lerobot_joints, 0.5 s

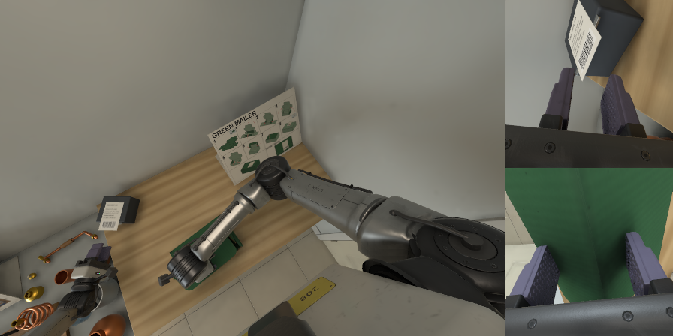R joints 48 -4 -100 100 48 -92 11, 240 141 956, 0 0 -100, 99 10 0, 68. L joints 49 58 -119 64 -106 -50 107, 482 479 882, 85 -43 -31, -33 3 -94, 30. Torso joints 612. Base. Head -31 69. Camera 208 -29 1655, 31 -19 -93, -52 -85 0
{"right_j1.pos": 48.4, "right_j2.pos": -4.1, "right_j3.pos": -100.0, "right_j4.pos": 100.1, "right_j5.pos": 48.3, "right_j6.pos": -92.1, "right_j7.pos": 11.2, "right_grip.pos": 73, "left_j1.pos": 49.4, "left_j2.pos": 57.9, "left_j3.pos": -119.3, "left_j4.pos": 63.9, "left_j5.pos": -106.4, "left_j6.pos": -50.2, "left_j7.pos": 107.3, "left_grip.pos": 32, "t1.pos": 611.5, "forward.pos": 0.0, "left.pos": 0.0, "turn_left.pos": 0.0, "pan.pos": -31.4, "tilt.pos": 68.8}

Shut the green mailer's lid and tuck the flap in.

{"right_j1.pos": 47.4, "right_j2.pos": -4.0, "right_j3.pos": -101.5, "right_j4.pos": 98.6, "right_j5.pos": 46.3, "right_j6.pos": -90.2, "right_j7.pos": 10.5, "right_grip.pos": 72, "left_j1.pos": 47.3, "left_j2.pos": 51.6, "left_j3.pos": -120.3, "left_j4.pos": 49.8, "left_j5.pos": -112.4, "left_j6.pos": -58.8, "left_j7.pos": 110.4, "left_grip.pos": 32, "t1.pos": 611.4, "forward.pos": 0.1, "left.pos": -0.1, "turn_left.pos": 0.0, "pan.pos": -31.4, "tilt.pos": 68.8}
